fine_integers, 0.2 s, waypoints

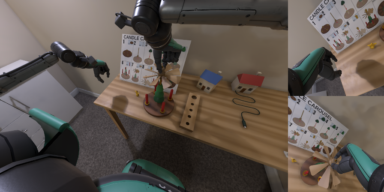R 468 104 247, 3 -2 -100, 97 -23 3, 6, tips 15 33 124, 15 62 125, 7 45 63, -10 43 56, -22 42 51. L 443 421 132, 0 0 -100, -100 0 0, 20, tips 15 -22 124, 15 -71 125, 7 -44 74, -10 -40 66, -21 -39 60. Base. Head 23 42. Camera 139 32 473, 58 29 -76, 38 -92 -6
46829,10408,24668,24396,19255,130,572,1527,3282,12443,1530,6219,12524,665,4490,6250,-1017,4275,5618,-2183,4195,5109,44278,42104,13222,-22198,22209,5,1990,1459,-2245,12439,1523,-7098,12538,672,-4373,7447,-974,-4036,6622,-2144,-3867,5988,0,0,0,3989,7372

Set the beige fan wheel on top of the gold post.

46851,10424,23532,24388,19253,135,0,1610,4601,12034,1729,4935,12117,660,4441,6277,-1031,4303,5611,-2114,4112,5171,44266,42096,13232,-22197,22208,5,2007,1473,-2238,12438,1531,-7038,12538,667,-4371,7454,-979,-4034,6552,-2123,-3861,5990,9,5,1,3981,7372
